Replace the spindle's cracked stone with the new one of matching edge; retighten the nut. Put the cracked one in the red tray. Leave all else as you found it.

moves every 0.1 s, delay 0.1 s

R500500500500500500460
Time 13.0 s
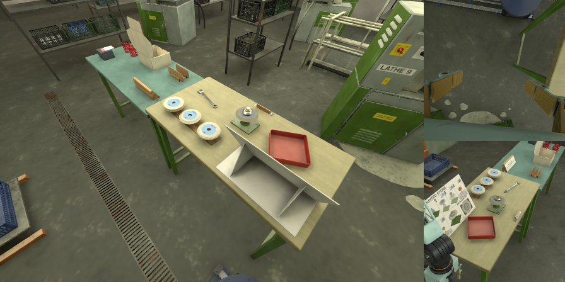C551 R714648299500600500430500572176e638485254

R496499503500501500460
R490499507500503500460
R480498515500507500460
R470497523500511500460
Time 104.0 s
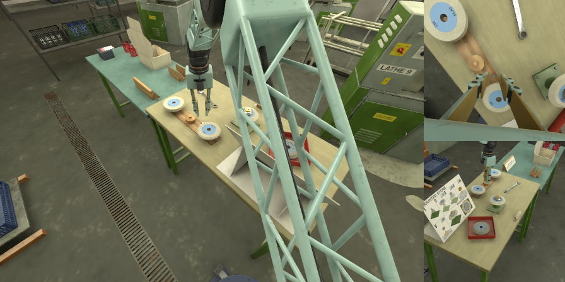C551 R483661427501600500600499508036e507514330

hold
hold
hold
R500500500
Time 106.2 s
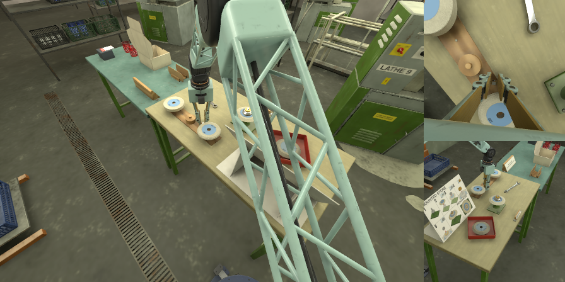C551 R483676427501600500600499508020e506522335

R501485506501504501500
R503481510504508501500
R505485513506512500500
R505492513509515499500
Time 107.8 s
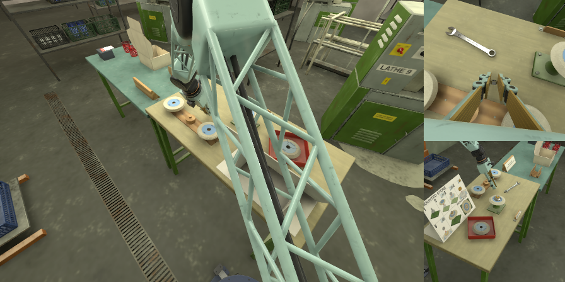C551 R490672443532585541579500439020e493518328

R503503507514512488500
R504504507513512487500
R503503507513512486500
R502504506512512486500
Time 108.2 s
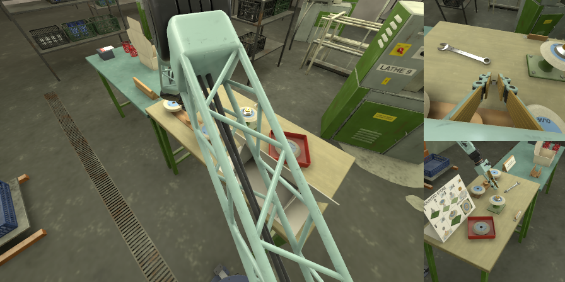C551 R492673446552571548567500426020e482528330

R503504506511511485500
R503506505510510486500
R503508505509509488500
R501510503507506491500
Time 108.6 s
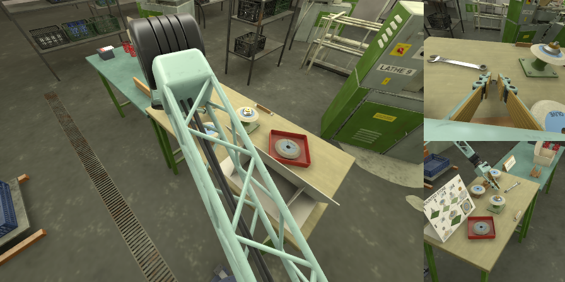C551 R494675448569555546555500417020e473545334

R500511502504503494500
R500508500
hold
hold
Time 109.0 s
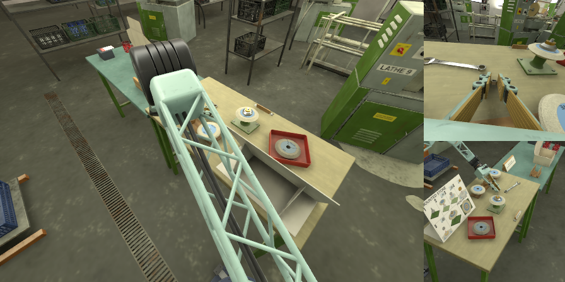C551 R494678449574549546553500415020e470553335

R500500500499500501517
hold
R501500500500500500500
hold
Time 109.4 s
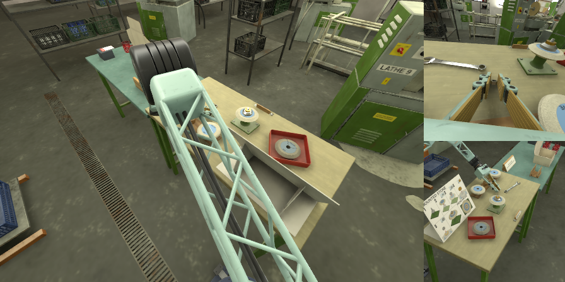C551 R494678449573550546553500415031e470552335

R500500500
hold
R500498500
R500492500499499501500
R500486500498498503500
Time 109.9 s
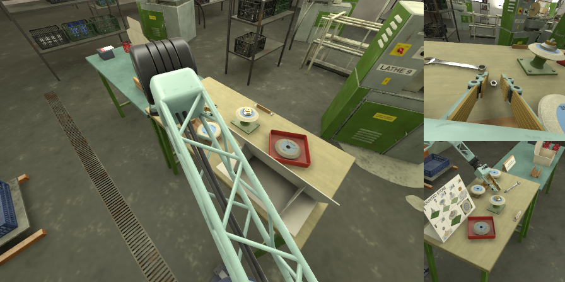C551 R494677448573550546554500416038e471551335

R501485500495496507503
R501489501492494511500
R502493501490493513500
R500496501489492514500
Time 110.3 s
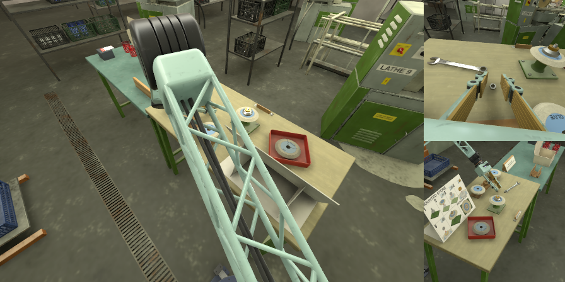C551 R494672449563563546560499420041e477538333

R500498500489492515500
R501498500488492515500
R501498501488492514500
R501498501487491514500
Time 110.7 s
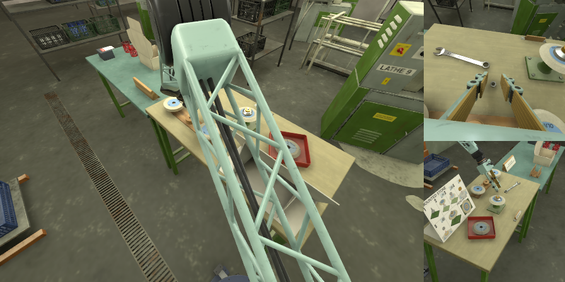C551 R494672449545579542569499428041e489526331

R501498500487491513500
R501497501487492513500
R500498501486492513500
R501498501486492512500
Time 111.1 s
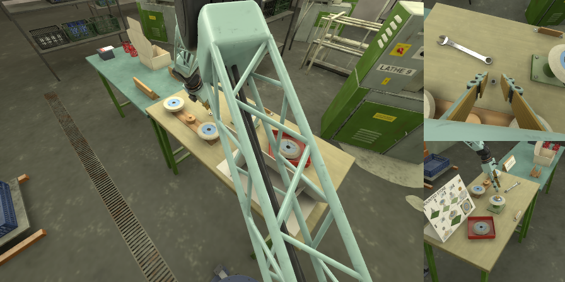C551 R494671449527591530577499436041e500522333

R501498501486491512500
R500498501486491512500
R501499501485492511500
R500499500486492510500
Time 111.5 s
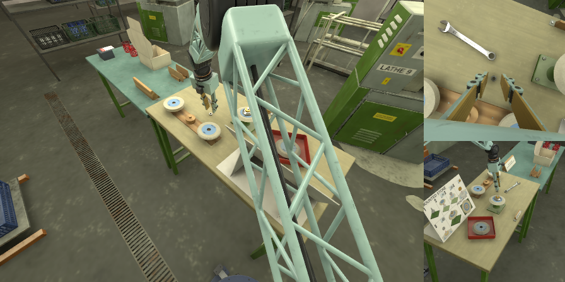C551 R495669449512598517583499445041e507524336

R499499500487492509500
R500499500489494507500
R500500500494497505500
hold
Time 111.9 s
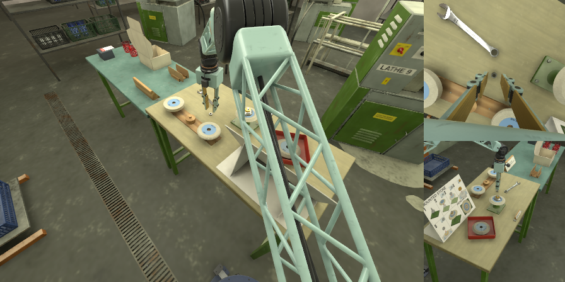C551 R495669449501600500588499453041e514535343

hold
hold
R500505500
R500510500499499500500
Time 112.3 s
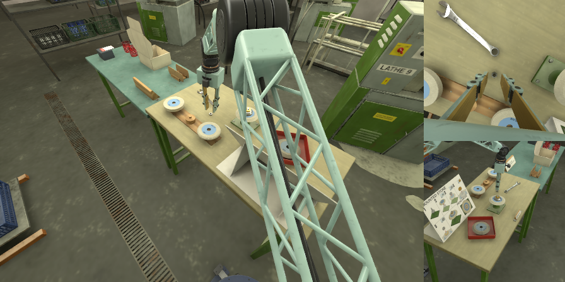C551 R495669449500600500588500453041e514535344

R499518500
R499522499500499500500
R499519499
R500513499
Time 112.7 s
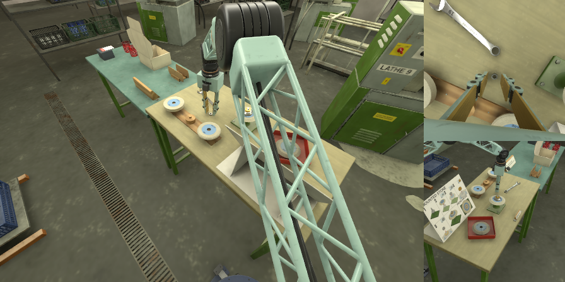C551 R494677449500600500589500455041e514540345

R500506500
hold
hold
R500500500500499500470
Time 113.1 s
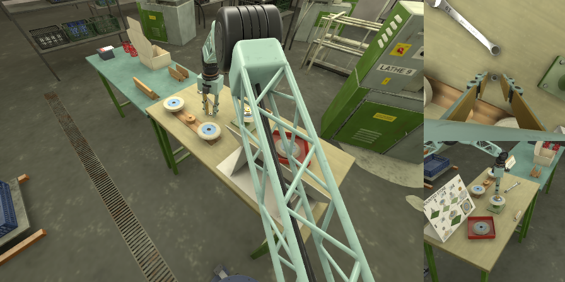C551 R494679449500600500589500455041e514540346

hold
R500500500500500500500
hold
hold
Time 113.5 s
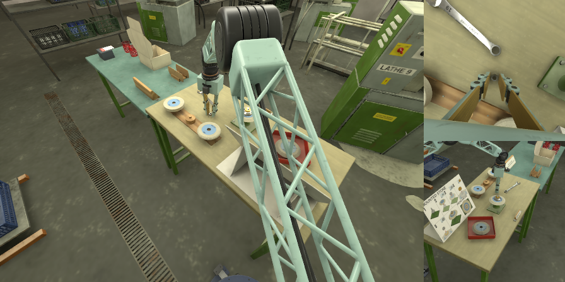C551 R494679449500600500589500455018e514540346

hold
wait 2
R500493500
R500483500500499500500
R500468500500497500500
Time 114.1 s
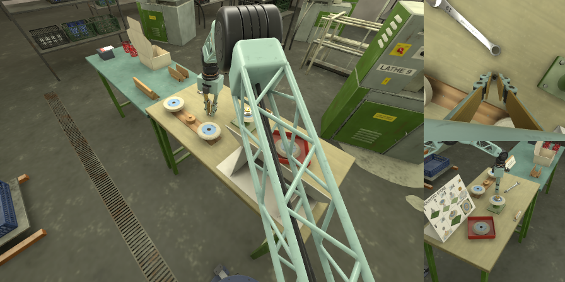C551 R494677449500600500589500455018e514538345

R500458500500497500500
R500450499499496500500
R501447499499496500500
R506449498499496500500
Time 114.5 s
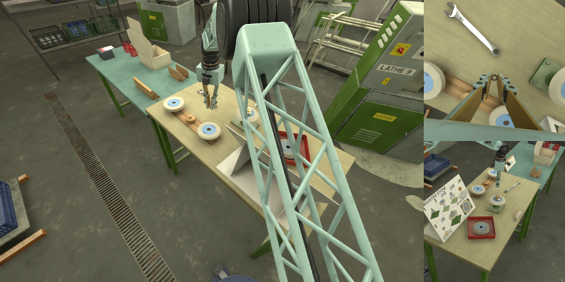C551 R494659449500600501592501460018e515528340

R514456495499496500500
R528470489499495500500
R539483484499496500500
R547493481499496500500
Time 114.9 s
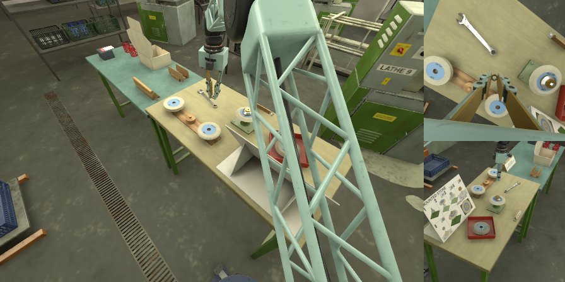C551 R502643445500600501594500466018e521517334

R550497480499496500500
R551500479499496499500
R551500479499496499500
R551500479499496499500
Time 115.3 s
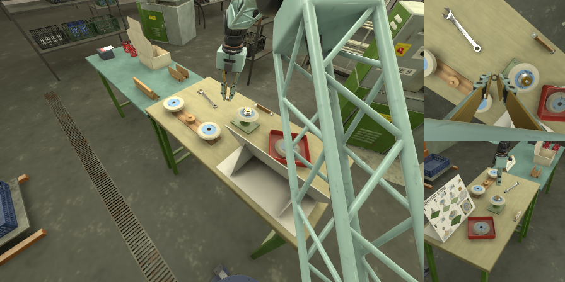C551 R523642437499600501596501471018e533506329

R549499480499496499500
R542501483499497499500
R533503487499498499500
R520509492
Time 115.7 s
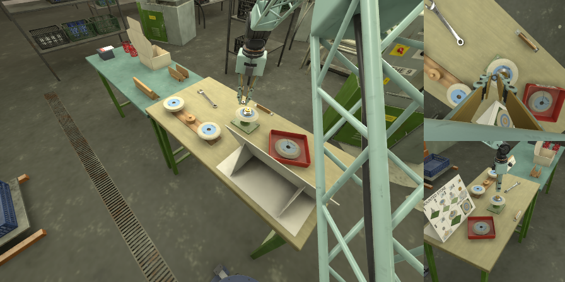C551 R542642429499600501597502476018e543501325

R509512496499499498500
R502509499
R500504500
hold
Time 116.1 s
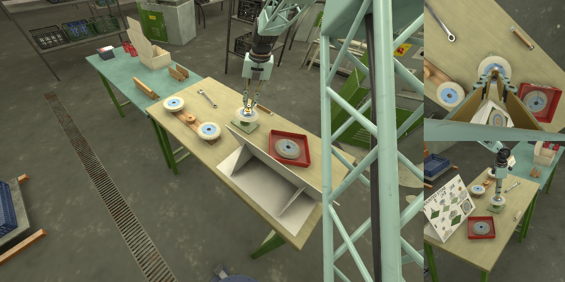C551 R546646427500600500597500477018e544502325

hold
R500502500
R500504500
R500506500
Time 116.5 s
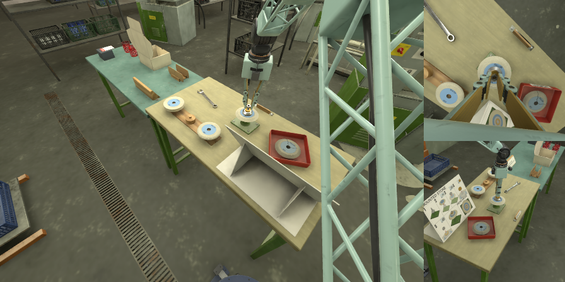C551 R546647428500600500597500477018e544502326

R500505500500503500500
R500503500500517500500
R499501500500532500500
R499501500500541500500
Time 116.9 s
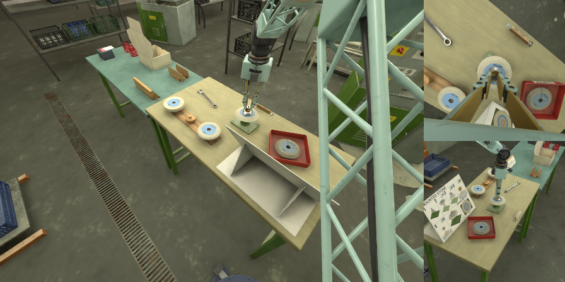C551 R546648428500600500590500456018e544503326

R499501500500542500500
R500501500500542500500
R500501501500542500500
R500501501500543500500
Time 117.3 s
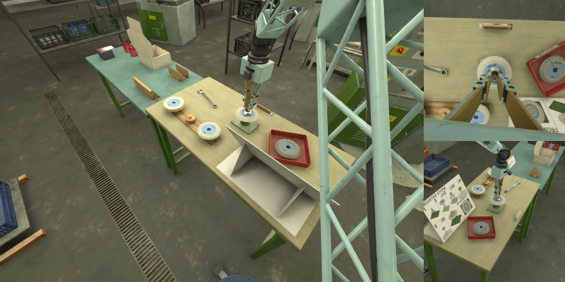C551 R546648428500600500548500412018e544503327

R500501501500543500500
R500501500500542500500
R500501500500541500500
R500501500500542500500
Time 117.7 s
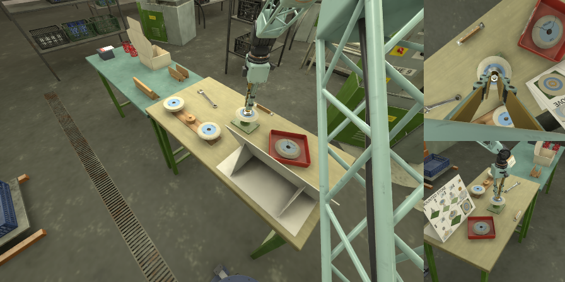C551 R545648428500600500489500401018e544503327

R500501500500543500500
R500501500500542500500
R501501500500542500500
R501501500500542500500
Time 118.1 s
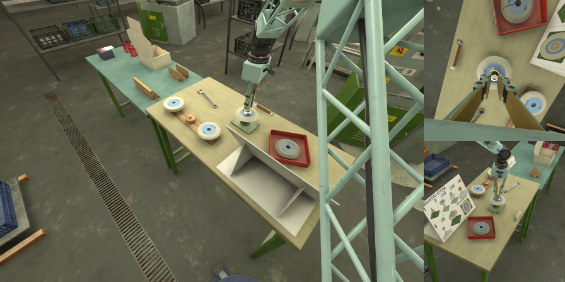C551 R546648428500600500433500425018e544504327

R501501500500542500500
R500501500500542500500
R500501500500542500500
R500501500500542500500
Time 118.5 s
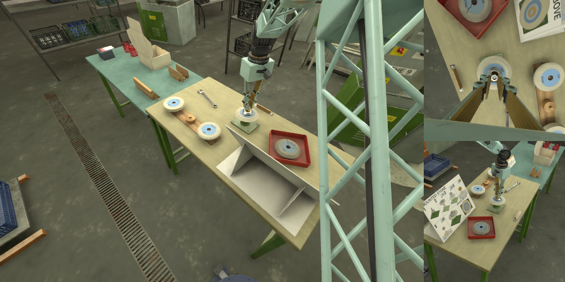C551 R546648429500600500403500477018e544504327

R501501499500542500500
R501501499500542500500
R501501499500542500500
R500501499500542500500
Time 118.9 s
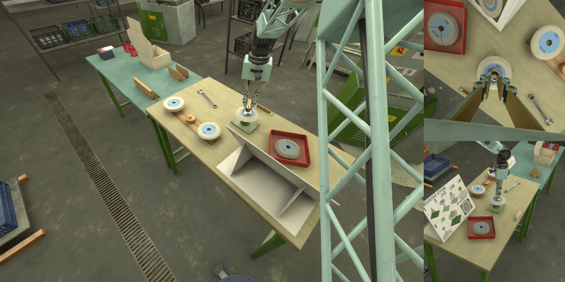C551 R546648428500600500407500537018e544504327

R500501499500542500500
R500501499500542500500
R500501499500542500500
R500501499500542500500
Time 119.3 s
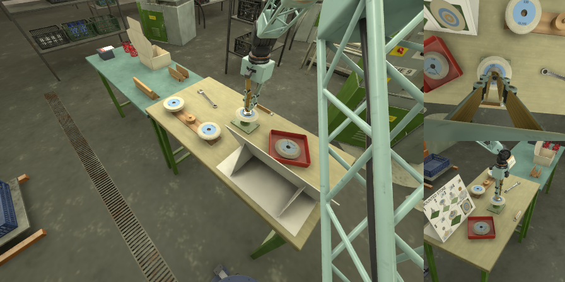C551 R546648428500600500445500584018e544503327

R500501499500542500500
R500501499500543500500
R500501499500542500500
R499501499500542500500
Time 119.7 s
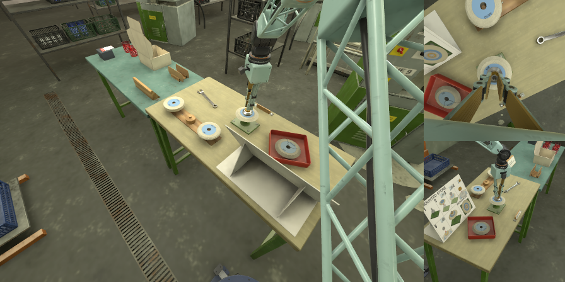C551 R546648428500600500504500600018e544503327

R499501499500542500500
R499501499500542500500
R499501499500542501500
R499501499500542501500
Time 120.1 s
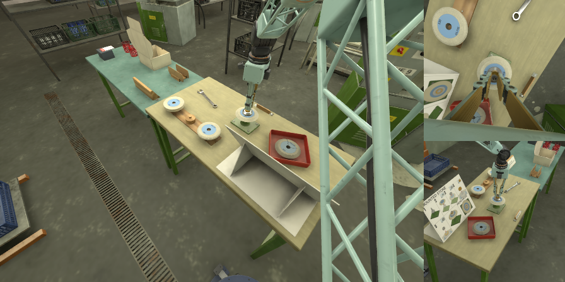C551 R546648428500600500554500584018e544503326

R499501500500542500500
R499501500500542500500
R499501500500542500500
R499501500500532500500
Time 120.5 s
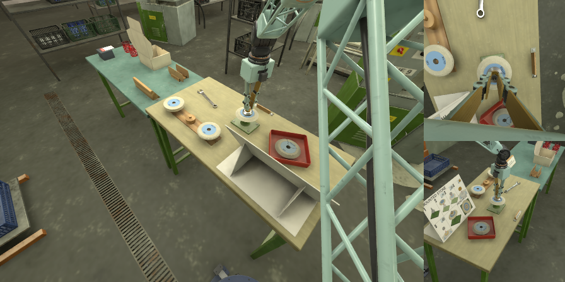C551 R546648428500600500595500530018e544503326

R499501500500515500500
hold
hold
R500501500500500500510
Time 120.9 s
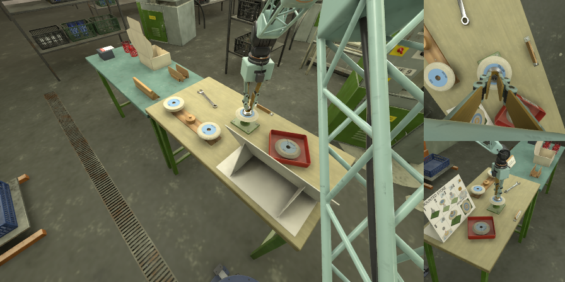C551 R546648428500600500599500517018e544503326

hold
hold
hold
R500499500500495500500
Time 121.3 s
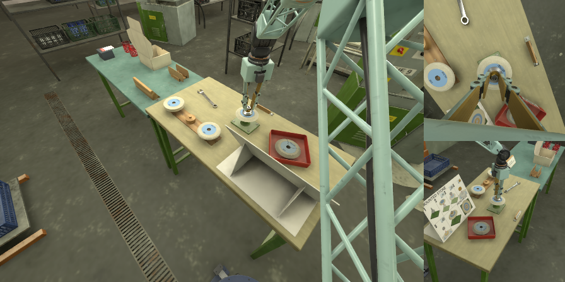C551 R546649428500600500599500517028e544503326

R500500501500481500500
R500500501500466500500
R500500501500458500500
R500500501500456500500
